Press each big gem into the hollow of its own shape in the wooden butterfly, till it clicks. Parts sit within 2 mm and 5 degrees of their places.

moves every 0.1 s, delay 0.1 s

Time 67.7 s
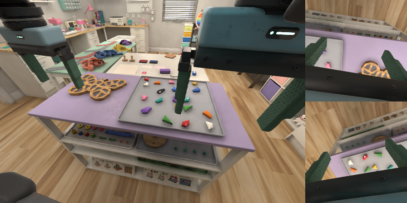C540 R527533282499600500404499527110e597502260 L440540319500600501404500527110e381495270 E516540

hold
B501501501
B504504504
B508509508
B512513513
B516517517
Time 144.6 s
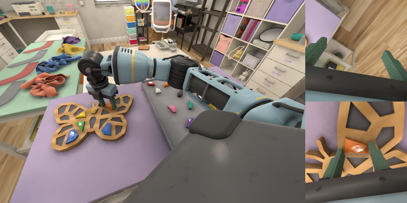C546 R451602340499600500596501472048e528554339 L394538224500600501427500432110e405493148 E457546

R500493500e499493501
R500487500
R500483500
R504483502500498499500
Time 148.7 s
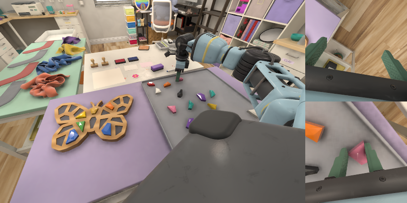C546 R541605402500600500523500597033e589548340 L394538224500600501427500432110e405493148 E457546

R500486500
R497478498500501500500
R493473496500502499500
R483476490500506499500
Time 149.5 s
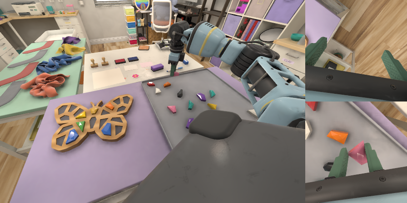C546 R529591395500600500537500593033e585545342 L394538224500600501427500432110e405493148 E457546

R442500468499520500500e467502508
R442500468500520500500e465501507
R441500467500520500500
R441500467500520500500
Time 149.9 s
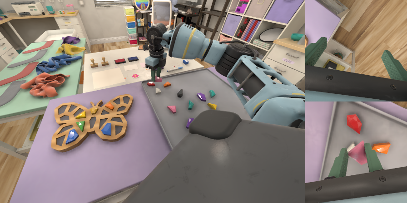C546 R503591380500600500563500577033e571545345 L394538224500600501427500432110e405493148 E457546

R441500467500521500500
R441501468500521500500
R443502469500520501500
R447504471500518501500
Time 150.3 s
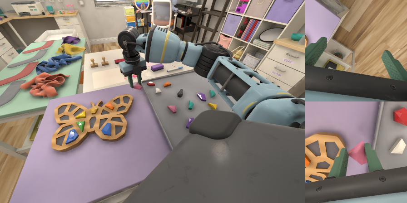C546 R477591366501600500584499554033e551546346 L394538224499600501427500432110e405493148 E457546

R454507475500516500500
R467510482500511500500
R481511489500506501500
R492509495500503501500
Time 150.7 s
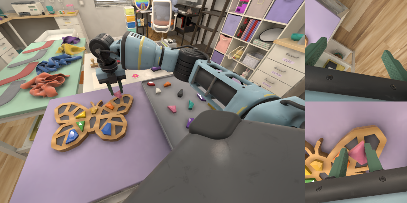C546 R458594355501600500594499534033e533548342 L394538224500600501427500432110e405493148 E457546

R498506499
R500503500
R500501500
hold
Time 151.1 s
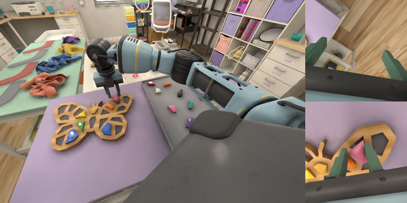C546 R455597353500600500595500531033e531549341 L394538224500600501427500432110e405493148 E457546

hold
R500505501501501500500
R501511501
R501511500
R501507500
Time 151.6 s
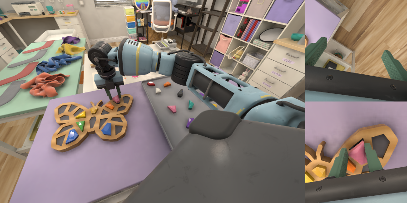C546 R456600354500600501595500530033e532551341 L394538224500600501427500432110e405493148 E457546

R501504500
R501503502
R499502502
R498501502
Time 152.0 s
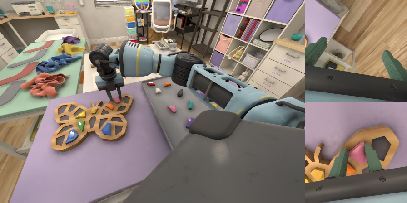C546 R456602354499600501595500530033e532552341 L394538224500600501427500432110e405493148 E457546

R498502500
R498502498
R499503498
R501503498
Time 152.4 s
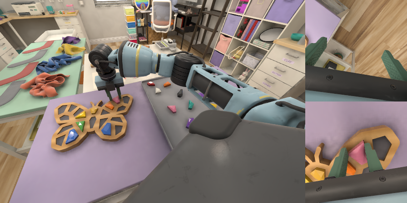C546 R455602354500600501595500530033e531552341 L394538224500600501427500432110e405493148 E457546

R501505499
R500505501
R500507501
R499509501
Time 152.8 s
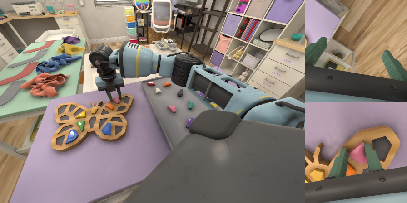C546 R456602354500600501595500530033e532552341 L394538224500600501427500432110e405493148 E457546

R499511501
R500513501
hold
hold
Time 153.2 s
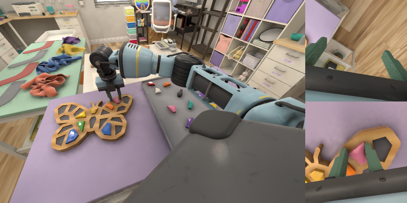C546 R455603354499600501595500530033e531552341 L394538224499600501427500432110e405493149 E457546

R500508500
R500504500
R499501500
R499499500
R499498500
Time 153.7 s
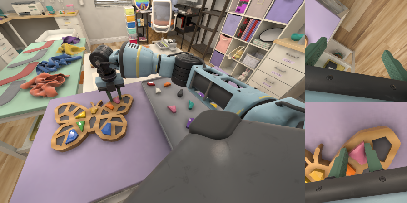C546 R456603354500600501595500530033e532552341 L394538224500600501427500432110e405493148 E457546

hold
R500498500
R500498500
R500498500500500499510
R500498500500500500505
hold
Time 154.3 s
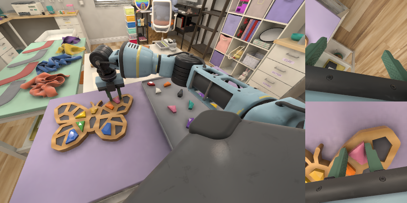C546 R455602354500600501595500530042e532552341 L394538224500600501427500432110e405493148 E457546

R501496500
R500491500
R500485500
R502483499
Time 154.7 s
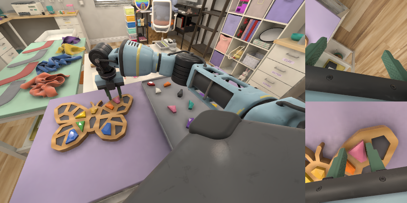C546 R456600354499600501595500530038e532551341 L394538224500600501427500432110e405493148 E457546

R509484501500501499500
R519488502500502499500
R534494503499504500500
R547499504499506500500e547499510
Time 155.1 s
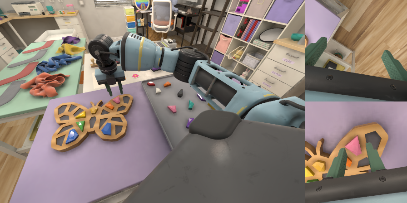C546 R460593354500600501596500529038e535548343 L394538224500600501427500432110e405493148 E457546

R556501506500507500500
R561500506500507500500
R564501506499507500500
R565501506499507500500
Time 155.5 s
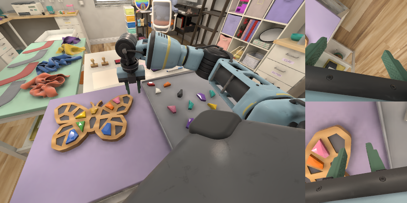C546 R483593357500600501598500520038e559549346 L394538224500600501427500432110e405493148 E457546

R565501506499507499500
R565500506499507499500
R564500506500507500500
R564501506500507500500
